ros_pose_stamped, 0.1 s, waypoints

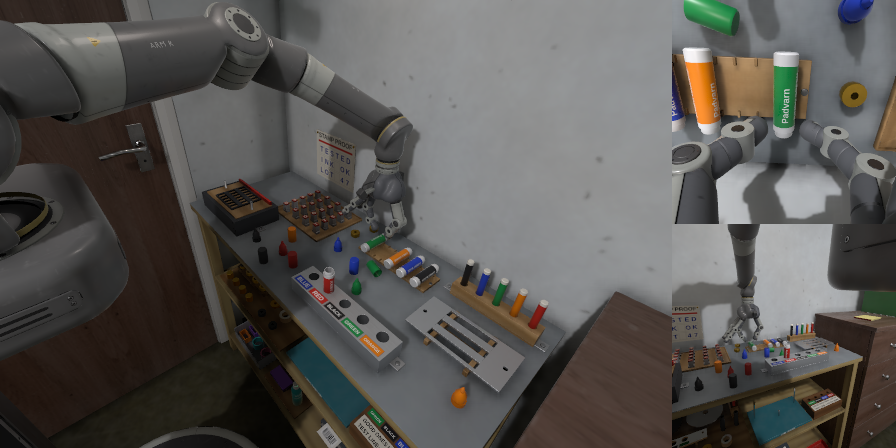R 765 47 62, 0 -3 -100, 4 100 -3, 30, tips 0 -28 176, 30 122 159, 0 26 179, -30 122 159. Base. Camera 145 -430 584, 57 61 -55, 74 -67 2
pose: {position: {x: 0.7651, y: 0.0470, z: 0.0621}, orientation: {x: -0.022, y: -1.000, z: 0.013, w: 0.001}}
gripper: {position: 0.0301}
thumb: {thumb_x: 0.0000, thumb_y: -0.0278, thumb_z: 0.1762}
index: {index_x: 0.0303, index_y: 0.1221, index_z: 0.1594}
middle: {middle_x: 0.0000, middle_y: 0.0256, middle_z: 0.1785}
ring: {ring_x: -0.0303, ring_y: 0.1220, ring_z: 0.1595}
base: {forward: 0.0000, left: 0.0000, turn_left: 0.000}

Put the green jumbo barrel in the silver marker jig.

pose: {position: {x: 0.7726, y: 0.0466, z: 0.0603}, orientation: {x: -0.017, y: -1.000, z: 0.020, w: 0.001}}
gripper: {position: 0.0291}
thumb: {thumb_x: 0.0000, thumb_y: -0.0277, thumb_z: 0.1763}
index: {index_x: 0.0303, index_y: 0.1250, index_z: 0.1568}
middle: {middle_x: 0.0000, middle_y: 0.0250, middle_z: 0.1785}
ring: {ring_x: -0.0303, ring_y: 0.1249, ring_z: 0.1569}
base: {forward: 0.0004, left: 0.0000, turn_left: 0.000}
